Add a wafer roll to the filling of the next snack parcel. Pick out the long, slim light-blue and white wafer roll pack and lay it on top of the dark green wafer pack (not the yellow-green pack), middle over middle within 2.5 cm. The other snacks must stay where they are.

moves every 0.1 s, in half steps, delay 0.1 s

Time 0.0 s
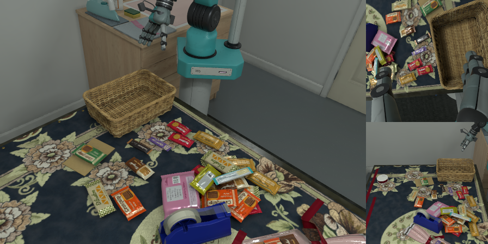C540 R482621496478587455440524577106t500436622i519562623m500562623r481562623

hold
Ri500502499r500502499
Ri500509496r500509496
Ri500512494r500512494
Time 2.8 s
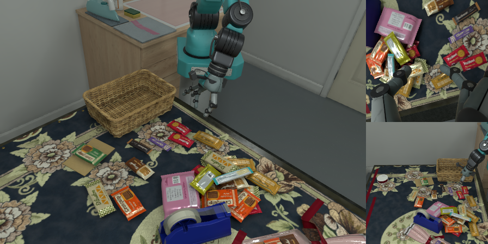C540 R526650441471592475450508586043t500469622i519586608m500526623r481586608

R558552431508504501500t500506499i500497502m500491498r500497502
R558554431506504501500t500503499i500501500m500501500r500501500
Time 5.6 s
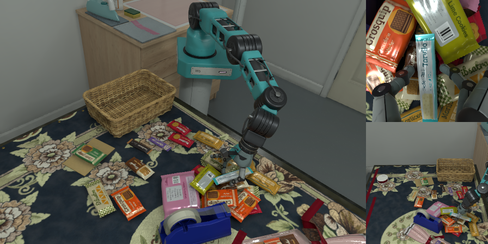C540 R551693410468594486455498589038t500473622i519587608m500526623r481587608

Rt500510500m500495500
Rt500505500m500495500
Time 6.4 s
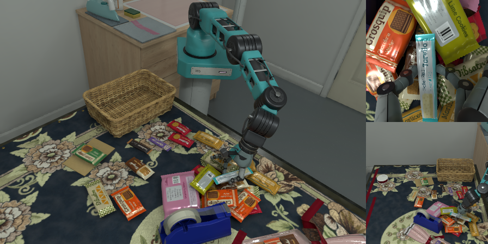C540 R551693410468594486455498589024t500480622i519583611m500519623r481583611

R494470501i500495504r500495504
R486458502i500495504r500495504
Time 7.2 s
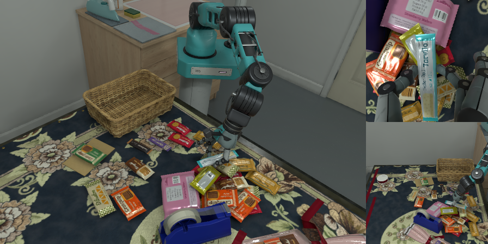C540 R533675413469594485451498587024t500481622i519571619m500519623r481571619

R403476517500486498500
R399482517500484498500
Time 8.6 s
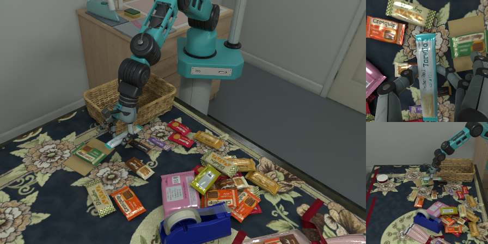C540 R457672426480594471418500558024t500481622i519568620m500519623r481568620

R407522518500488500500
R415524515498488500500
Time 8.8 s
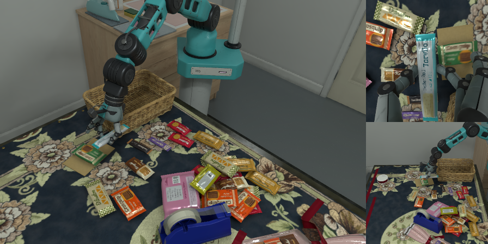C540 R447674428481594471415500553024t500481622i519568620m500519623r481568620

R426526512498490500500
R438530512
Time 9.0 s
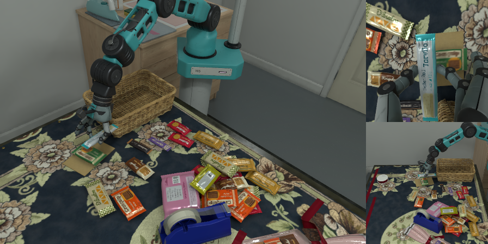C540 R438677430483594469413500550024t500481622i519568620m500519623r481568620

R450532509500498500500
R465532505
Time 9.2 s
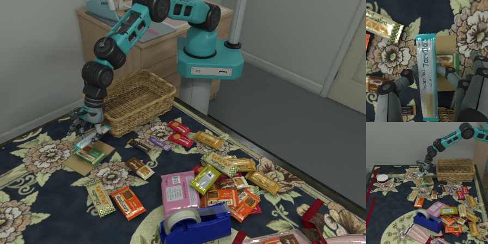C540 R431680431483594469413500549024t500481622i519568620m500519623r481568620

R477528503
R490524503
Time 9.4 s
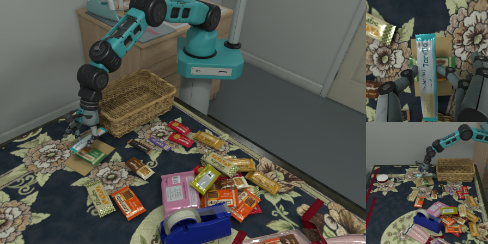C540 R428684432483594469412500548024t500481622i519568620m500519623r481568620

R496518501
hold
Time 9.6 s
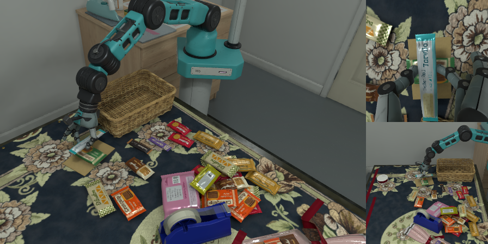C540 R427686432483594469412500548024t500481622i519568620m500519623r481568620

hold
hold
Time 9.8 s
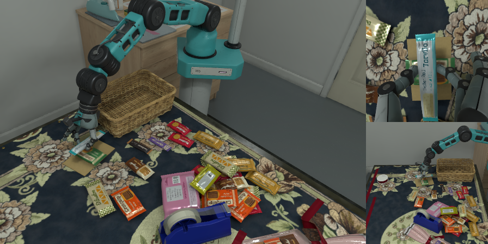C540 R427687432483594469412500548024t500481622i519568620m500519623r481568620

R498510500
R496520501
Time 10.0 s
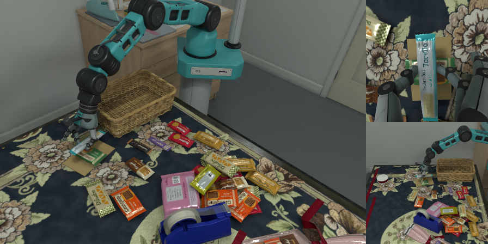C540 R427687432483594469412500548024t500481622i519568620m500519623r481568620

R496530503
R496534501
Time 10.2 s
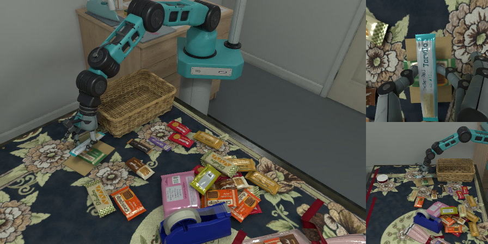C540 R427689432483594469412500548024t500481622i519568620m500519623r481568620

R498532502
R498526502
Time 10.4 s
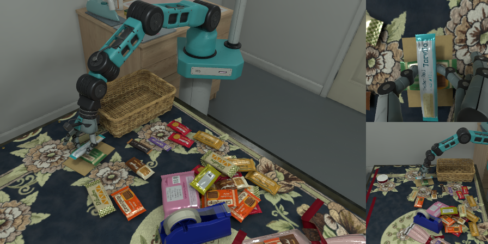C540 R426693432483594469412500548024t500481622i519568620m500519623r481568620

R500520500
R500514500
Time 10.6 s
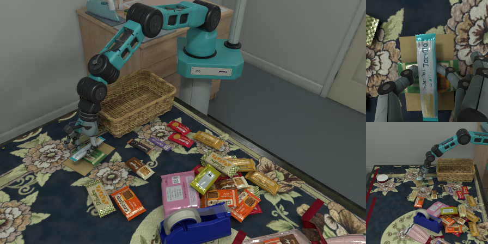C540 R426696432483594469412500548024t500481622i519568620m500519623r481568620

hold
hold
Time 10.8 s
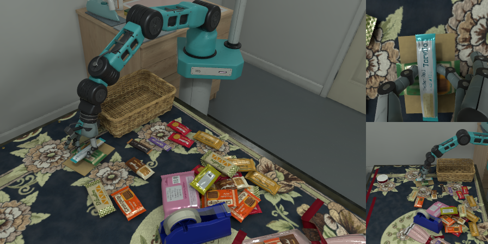C540 R426697432483594469412500548024t500481622i519568620m500519623r481568620

hold
Rt500503499m500494498
R500502500t500501500m500499500
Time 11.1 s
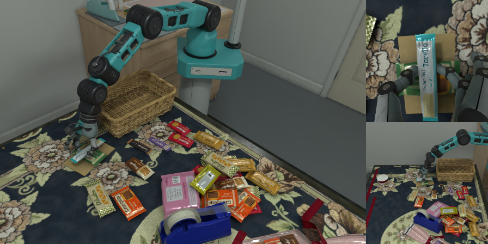C540 R426697432483594469412500548024t500481622i519568620m500519623r481568620

Rt500499500m500501500
R500498500t500499500
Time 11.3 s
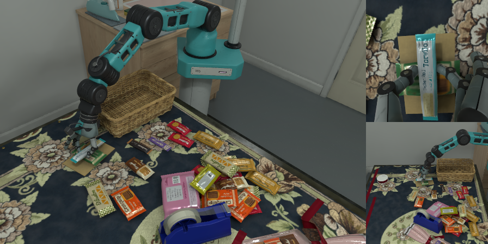C540 R426697432483594469412500548025t500480622i519568620m500520624r481568620

R500492500t500499500m500501500
R500486500t500498500
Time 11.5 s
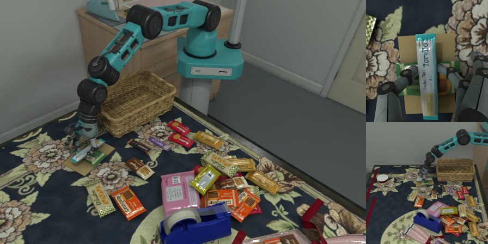C540 R426697432483594469412500548027t500479622i519568620m500521624r481568620

R500474500t500494500i500501499m500505500r500501499
R502462500t500492500i500509495m500507500r500509495
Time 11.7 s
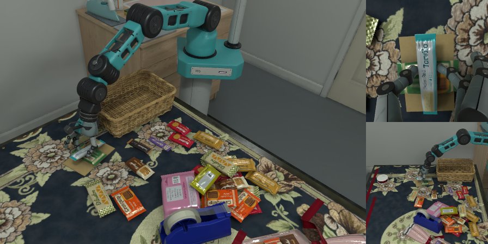C540 R426695432483594469412500548028t500479622i519568620m500521624r481568620

R504448503t500489499i500514492m500510499r500514492
R503440506t500488499i500513492m500511499r500513492
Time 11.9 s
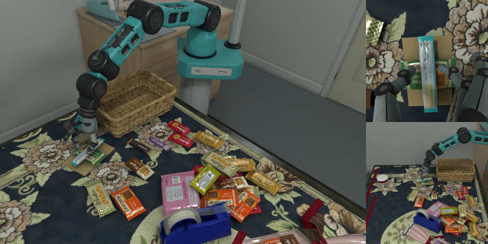C540 R426690433483594469412500548037t500474622i519572618m500526624r481572618

R505434511t500488500i500510493m500511500r500510493
R508432513t500487500i500506495m500512500r500506495
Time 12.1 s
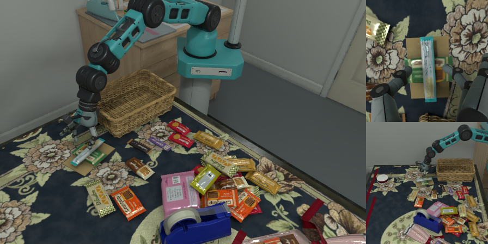C540 R427683433483593469412500548049t500468622i519581613m500532623r481581613

R512438516t500487500m500512500
R512448518t500487500i500502498m500512500
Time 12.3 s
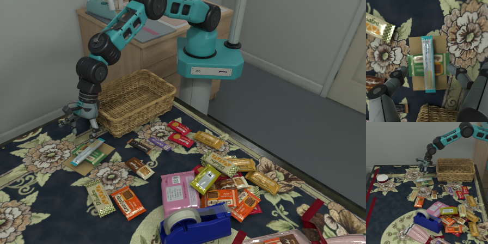C540 R428676435483593469412500548063t500461622i519585610m500539624r481585610

R512458516t500487500m500512500r500502498
R510464515t500487500i500502498m500512500
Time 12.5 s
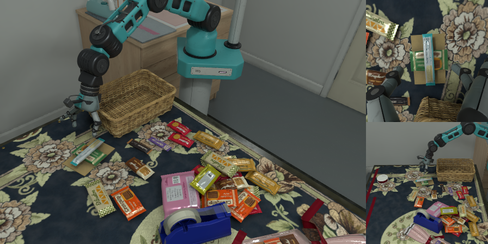C540 R429671437483593469412500548077t500454622i519584610m500546624r481584610

R508474513t500486499m500512499
R507482511t500489500i500503497m500511499
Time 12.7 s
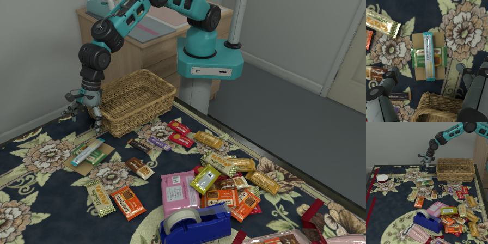C540 R430667439483593469412500548091t500447622i519584610m500553624r481585610

hold
Rt500497501
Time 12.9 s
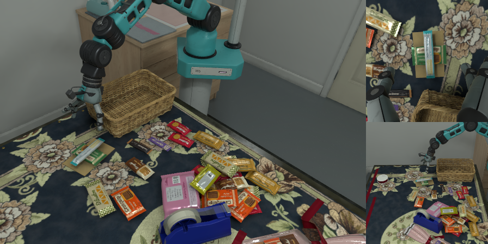C540 R431666440483594469412500548105t500440622i519584610m500560623r481585610

R500500500t500497500i500502498
hold
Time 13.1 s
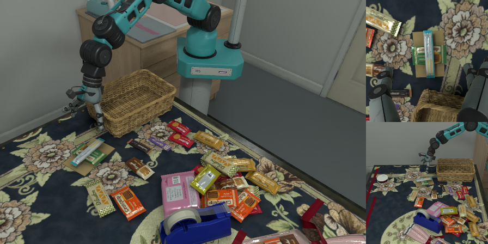C540 R431666440483594469412500548106t500438622i519584610m500562623r481585610

hold
hold
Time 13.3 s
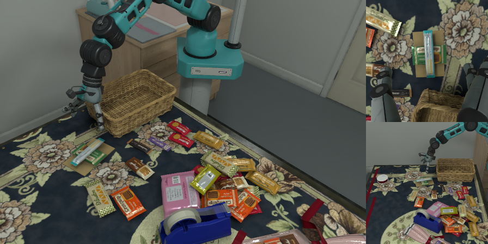C540 R431666440483594469412500548106t500437622i519584610m500562623r481585610

hold
hold
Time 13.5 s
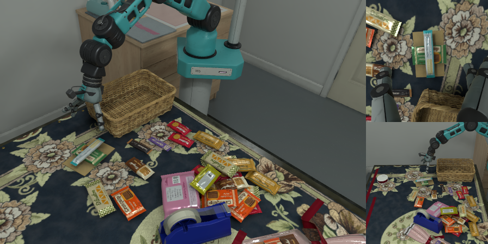C540 R431666440483594469412500548106t500436622i519584611m500562623r481585610

hold
hold
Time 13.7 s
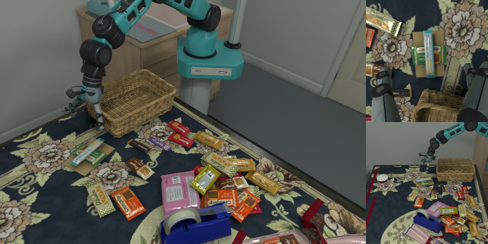C540 R431666440483594469412500548106t500436622i519584611m500562623r481585610

hold
